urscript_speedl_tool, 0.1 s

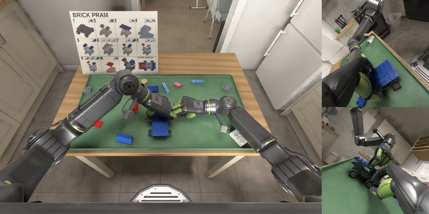R 54 561 341, -70 72 1, -72 -70 2, 12, tips 15 34 124, 23 61 125, 7 60 124, -10 40 66, -21 39 60. L -2 529 301, 0 100 -2, -100 0 5, 33, tips 16 -15 109, 15 -81 112, 6 -46 63, -10 -43 56, -22 -42 51. Base. Head 0 55. Camera 595, 0 82 57, 100 0 0

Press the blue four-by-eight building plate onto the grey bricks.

speedl(in_tool([0.000, 0.000, 0.000, 0.00, 0.00, 0.00]), a=5) # right
rq_move(232) # right
set_thumb([0.000, 0.000, 0.000]) # right
set_index([-0.005, -0.010, -0.009]) # right
set_middle([-0.006, 0.000, 0.010]) # right
set_ring([0.000, 0.000, 0.000]) # right
set_little([0.000, 0.000, 0.000]) # right
speedl(in_tool([0.000, 0.000, 0.000, 0.00, 0.00, 0.02]), a=5) # left
rq_move(208) # left
set_thumb([0.000, 0.000, 0.000]) # left
set_index([0.000, 0.000, 0.000]) # left
set_middle([0.000, 0.000, 0.000]) # left
set_ring([0.000, 0.000, 0.000]) # left
set_little([0.000, 0.000, 0.000]) # left
set_base([0.000, 0.000, 0.00])
set_head([0.00, 0.00])
